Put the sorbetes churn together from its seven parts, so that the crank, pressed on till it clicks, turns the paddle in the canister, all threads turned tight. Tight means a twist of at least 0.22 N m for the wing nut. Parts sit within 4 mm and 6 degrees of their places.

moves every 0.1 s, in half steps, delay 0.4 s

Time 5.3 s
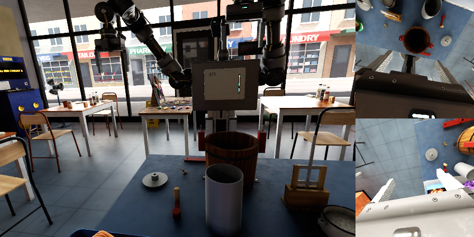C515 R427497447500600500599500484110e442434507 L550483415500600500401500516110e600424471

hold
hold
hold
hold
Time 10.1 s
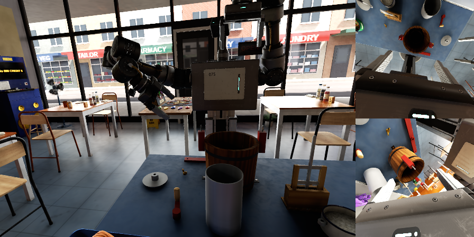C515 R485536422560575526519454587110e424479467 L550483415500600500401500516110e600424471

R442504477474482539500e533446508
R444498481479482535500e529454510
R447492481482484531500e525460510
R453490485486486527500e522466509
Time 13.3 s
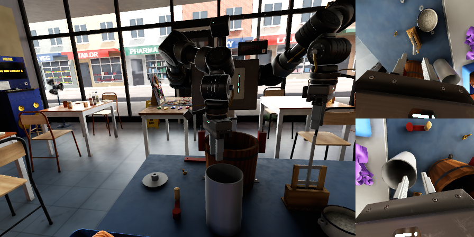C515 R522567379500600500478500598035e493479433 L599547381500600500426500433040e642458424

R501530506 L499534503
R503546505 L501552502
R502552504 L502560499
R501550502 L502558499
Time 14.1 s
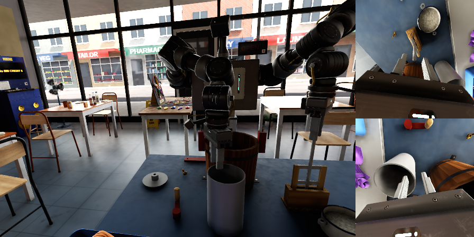C515 R523578379500600500478500598035e492485430 L600560380500600500426500433040e643465420

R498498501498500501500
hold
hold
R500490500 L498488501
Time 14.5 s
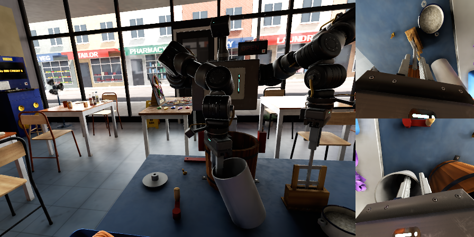C515 R522582379500600501479500598003e492488430 L600564380500600500426500433009e644470418

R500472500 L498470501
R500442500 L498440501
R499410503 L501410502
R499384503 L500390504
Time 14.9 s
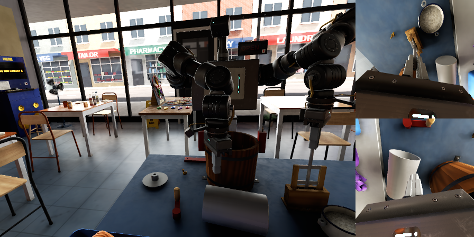C515 R522581379500600500479500598000e491488430 L600564381500600500426500433009e644470418

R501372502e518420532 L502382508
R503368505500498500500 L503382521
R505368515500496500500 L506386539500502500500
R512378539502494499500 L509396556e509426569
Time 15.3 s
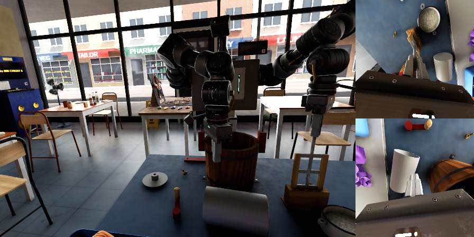C515 R522562379500600500479500598000e492478433 L600545381500600500426500433009e643461423

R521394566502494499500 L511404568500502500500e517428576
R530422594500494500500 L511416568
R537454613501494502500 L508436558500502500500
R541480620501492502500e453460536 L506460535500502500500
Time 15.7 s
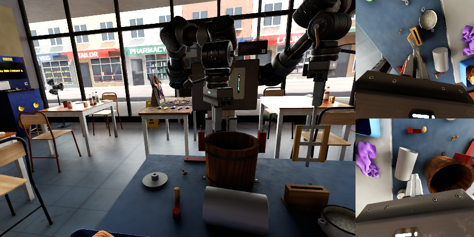C515 R524539382500600500477500597000e495461441 L601526387500600501426500433009e644448433

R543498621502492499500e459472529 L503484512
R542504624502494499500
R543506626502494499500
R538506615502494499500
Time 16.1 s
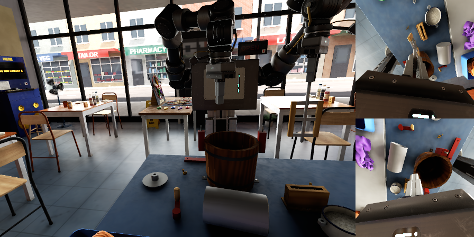C515 R531527404500600499472501596000e487450450 L603512399500600500425500434009e648439444

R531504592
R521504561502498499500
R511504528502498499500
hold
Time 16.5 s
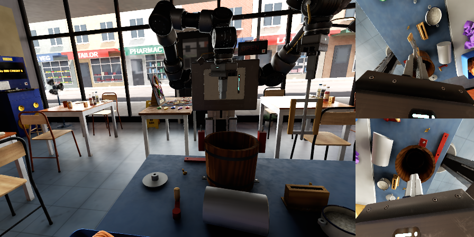C515 R539528428500600499468501595000e482447454 L603512399500600500425500434009e648439445

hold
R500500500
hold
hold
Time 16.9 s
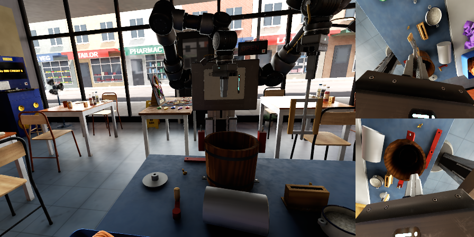C515 R542529435500600500467500594000e482446454 L603512399500600500425500434009e648439445

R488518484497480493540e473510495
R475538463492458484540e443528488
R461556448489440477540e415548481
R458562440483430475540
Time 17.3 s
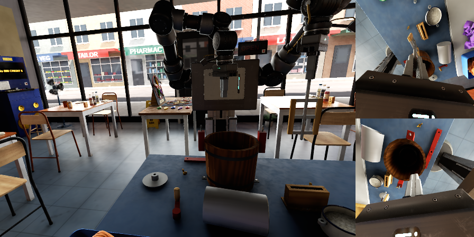C515 R542529435500600500466500594000e482446454 L603512399500600500425500434009e648439445

R456566437479426475540
R456566437474426475540
R457564439468428475530
R457564439464430477500
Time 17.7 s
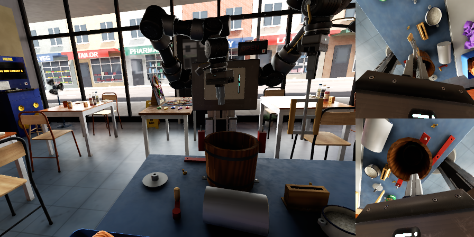C515 R535538426515599495435513575006e468455450 L603512399500600500425500434009e648439445

R456564437461430479500e418580509
R456564437459432480500e426580513
R456562437455434482500e433578517
R457562439451438482500
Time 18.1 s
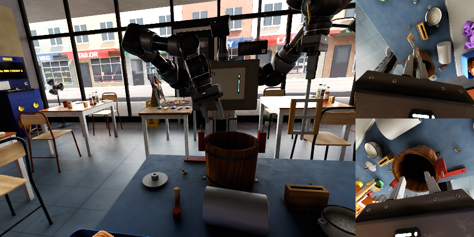C515 R526553412538592488411540523051e448471449 L603512399500600500425500434009e648439445

R460566441447440483500
R462572445444440485500
R467578451442444486500
R471582459439446485500
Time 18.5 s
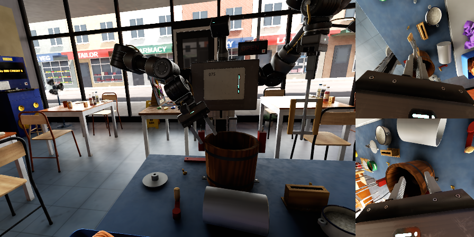C515 R518565401554583483416549476051e435487452 L603512399500600500425500434009e648439445

R480588468436450487500
R486588476434454488500
R493584486438460490500e506584499
R498570492447468492500
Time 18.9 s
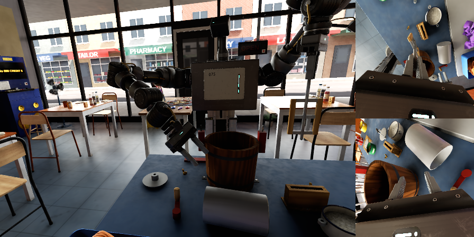C515 R510583390571566477444534424051e429506454 L603512399500600500425500434009e648439445

R503540496466482494500
R502516499
hold
R501498502
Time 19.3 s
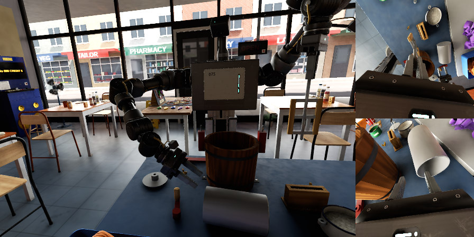C515 R509599387582551474468502405051e429522454 L603512399500600500425500434009e648439445

hold
hold
R515508495
R533516491
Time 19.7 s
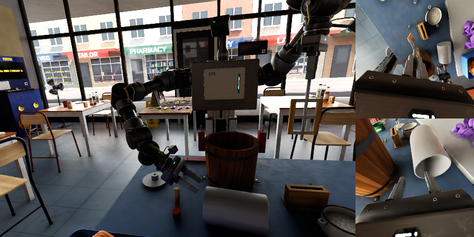C515 R509599387582550473469500405051e430525454 L603512399500600500425500434009e648439445

R541522489
R539520488
R533518491
R527516491
R525514492
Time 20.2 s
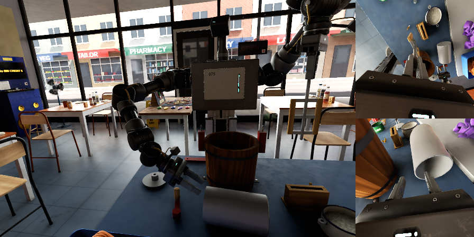C515 R514602385582550473469500405051e433528451 L603512399500600500425500434009e648439445

R523514493500500500460
R515508495500500500460
R504504498500500500460
R501500502500500500465
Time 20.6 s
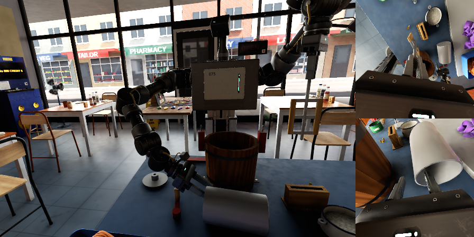C515 R520606383582550473469500405051e438531448 L603512399500600500425500434009e648439445

hold
hold
hold
hold
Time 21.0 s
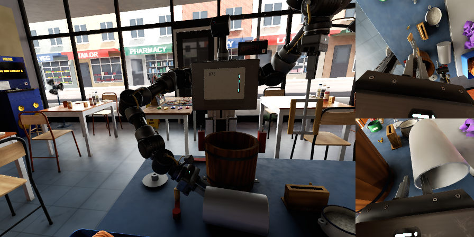C515 R522607383582550473469500405013e439533447 L603512399500600500425500434009e648439445

R500496500501500502500
R492484502503500510500
R485472505505498520500
R477458507508498530500
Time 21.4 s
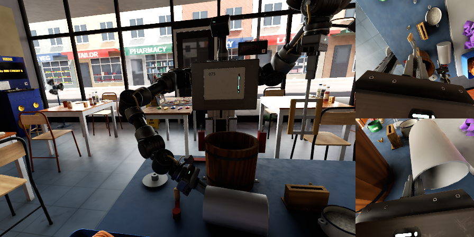C515 R522607383582550473469501405005e439533447 L603512399500600500425500434009e648439445

R476448510510500535500
R474446506511498537500
R473450500510492535500e523414482
R474458493508486534500e539430479 Le499500503
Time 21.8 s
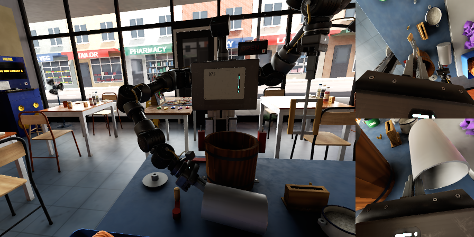C515 R519601384574564477469501405005e439522445 L603512399500600500425500434009e648439445

R476460487507482532500
R477466485504478531500e555446476
R476468483502474528500e556456477
R481472483501472526500e558470477
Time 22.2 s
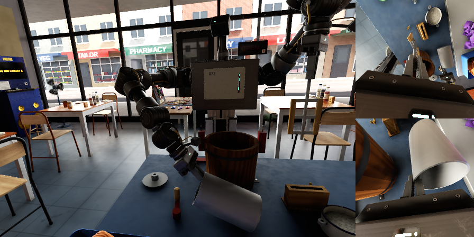C515 R514593384559580485474501403005e444504442 L603512399500600500425500434009e648438444

R481474485501472524500e558474478
R484476486499472525500e559476480
R487478486496470524500e558480483
R488480490496470524500e555488485
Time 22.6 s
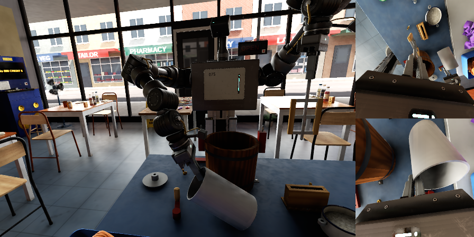C515 R509587381542591497491501400005e456495437 L603512399500600500425500434009e648439445

R489482492495468522500
R491484495493468523500 L499498503
R490484498491468522500
R491486504491468522500
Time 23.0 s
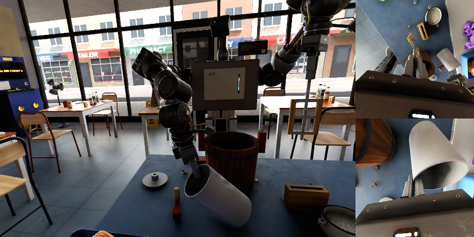C515 R506582378523597505515501401005e468491433 L603512399500600500425500434009e648439445

R492486506490468520500
R495488509488468521500e517478503
R502490513486470522500e511482504
R511492514485472523500
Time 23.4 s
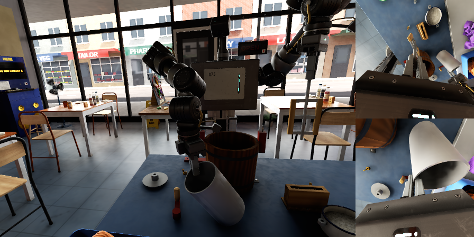C515 R504580377507600503534501406005e478486432 L603512399500600500425500434009e648439445

R521492516484474521500
R530496521482476522500
R533498526479478526500e533492499
R537502531477484527500
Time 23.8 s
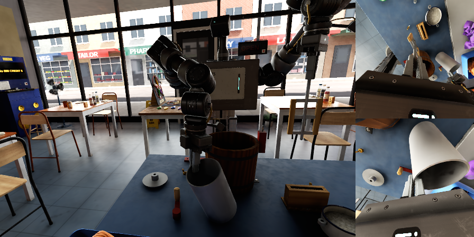C515 R505578380488599492556500417005e483481432 L603512399500600500425500434009e648439445

R538506533476492525500
R533508531479496521500
R525506524485498516500
R513502514493500508500
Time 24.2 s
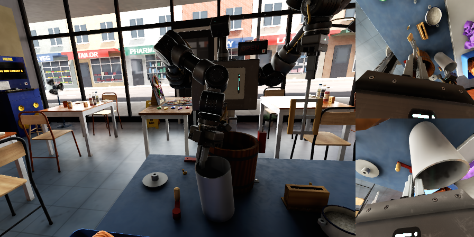C515 R512579385472593475566500425005e491479433 L603512399500600500425500434009e648439445

hold
hold
hold
hold
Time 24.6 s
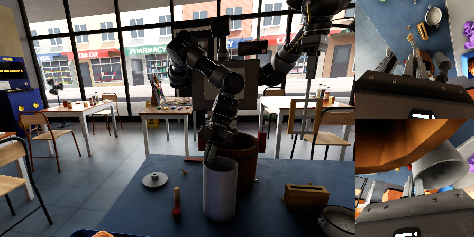C515 R516579389463586466567500425005e501479433 L603512399500600500425500434009e648439445

R501476502500498500500
R500446500
R499410498500496500500
R500390500499496498500
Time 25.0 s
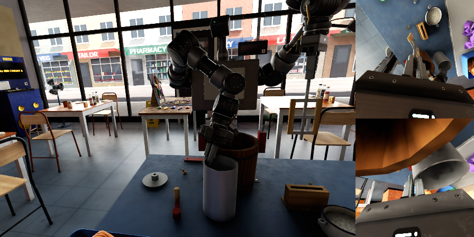C515 R516580389463587467567500425005e501479433 L603512399500600500425500434009e648439445

R502378499499494498500
R499380498
R499382498499496498500
R502384499499494498500
